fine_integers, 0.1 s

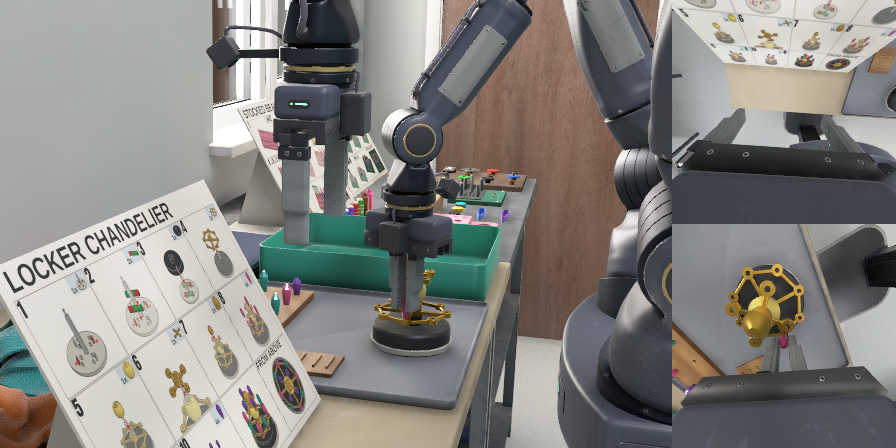R 389 -112 83, 0 0 -100, -93 38 0, 12. L 400 280 281, 0 0 -100, 0 -100 0, 110. Base. Camera 167 1071 461, 26 -94 -22, -96 -27 2
38947,-11209,8316,-17509,26077,0,1218,40000,28042,28066,31406,-1,-33,11000,0,0,0

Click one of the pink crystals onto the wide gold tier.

38932,-11196,7966,-17509,26075,-1,0,39994,28043,28073,31412,0,-31,11000,-9,-7,1
